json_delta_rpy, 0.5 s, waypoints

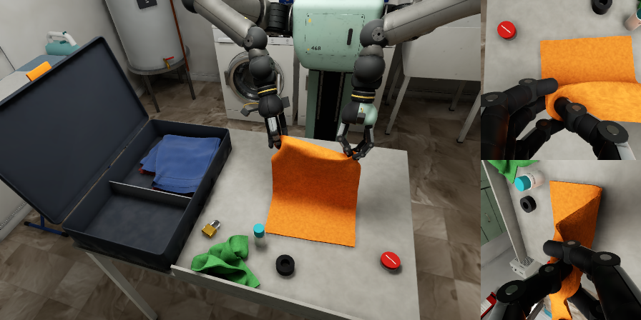R 595 -83 230, 50 34 -79, -82 -9 -56, 0, tips 0 3 141, 23 -8 141, 0 19 150, -23 -7 143. L 591 130 233, 44 -1 -90, -4 -100 -1, 2, tips 0 2 144, 23 -12 143, 0 -18 150, -23 1 145. Base. Camera 1267 105 853, -64 -31 -70, -34 93 -10

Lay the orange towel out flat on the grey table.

{"right": {"position": {"x": -38.3, "y": -1.5, "z": -35.8}, "rotation": {"roll": 0.0, "pitch": 1.4, "yaw": 0.3}, "thumb": {"thumb_x": 0.0, "thumb_y": 16.6, "thumb_z": -11.5}, "index": {"index_x": 0.0, "index_y": 0.2, "index_z": -0.2}, "middle": {"middle_x": 0.0, "middle_y": -25.9, "middle_z": -10.1}, "ring": {"ring_x": 0.0, "ring_y": -4.2, "ring_z": -2.9}}, "left": {"position": {"x": -38.1, "y": 0.0, "z": -36.8}, "rotation": {"roll": 0.1, "pitch": 5.0, "yaw": 1.1}, "grip": 0.00, "thumb": {"thumb_x": 0.0, "thumb_y": -22.5, "thumb_z": -14.0}, "index": {"index_x": 0.0, "index_y": 0.3, "index_z": 0.0}, "middle": {"middle_x": 0.0, "middle_y": 26.2, "middle_z": -10.2}, "ring": {"ring_x": 0.0, "ring_y": 8.7, "ring_z": -4.6}}, "base": {"forward": 0.0, "left": 0.1, "turn_left": 0.0}}
